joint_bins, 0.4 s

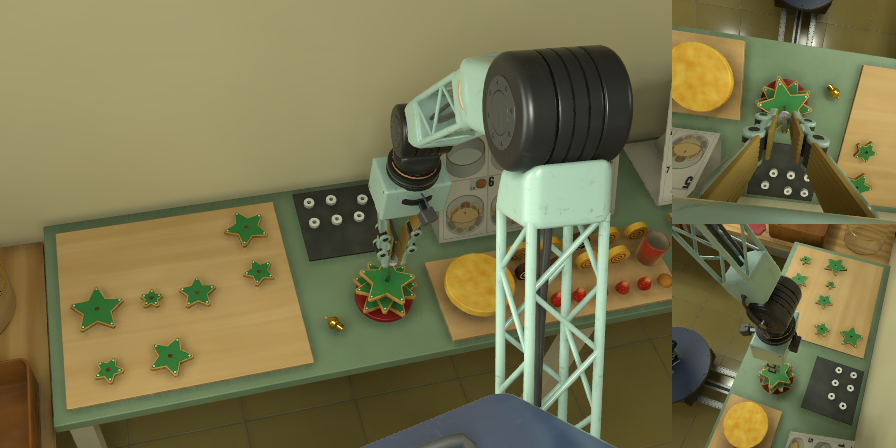R joints 4 32 113 0 36 -4, 719 -43 158, -1 0 -100, 0 100 0, 21. Torso joints 148. Base. Camera -92 374 1424, 57 -21 -80, -24 -97 8

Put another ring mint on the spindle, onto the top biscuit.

128 143 133 128 108 128 25 128 128 128 128
